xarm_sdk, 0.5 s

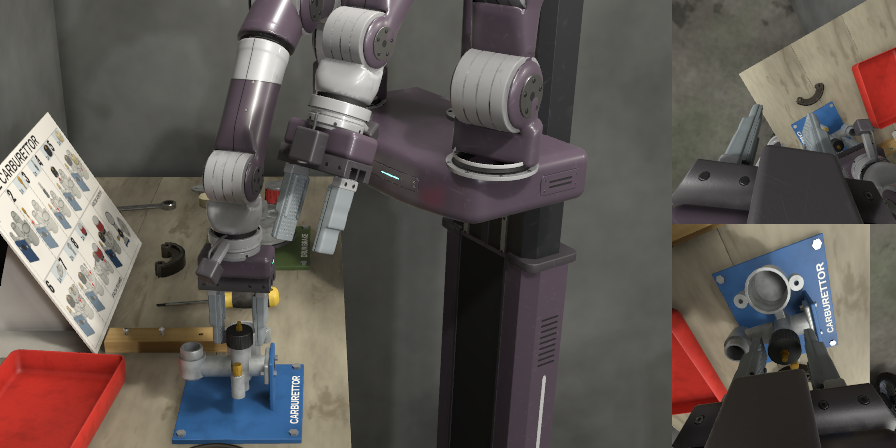R 431 124 934, 0 0 -100, -79 61 0, 46. L 442 325 1153, 39 14 -91, 33 -94 0, 49. Base. Camera 935 1192 1583, -48 -79 -39, -85 52 0
right.set_servo_cartesian([430.5, 123.7, 933.5, 179.9, -0.1, -127.6])
right.set_gripper_position(414)
left.set_servo_cartesian([442.0, 324.6, 1152.9, 179.7, -24.6, 19.7])
left.set_gripper_position(444)
base.move(0.0, 0.0, 0.0)

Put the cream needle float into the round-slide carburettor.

right.set_servo_cartesian([437.0, 93.8, 979.0, 180.0, -0.1, -128.2])
left.set_servo_cartesian([442.0, 324.9, 1152.8, 179.8, -24.6, 19.7])
base.move(0.0, 0.1, 0.0)
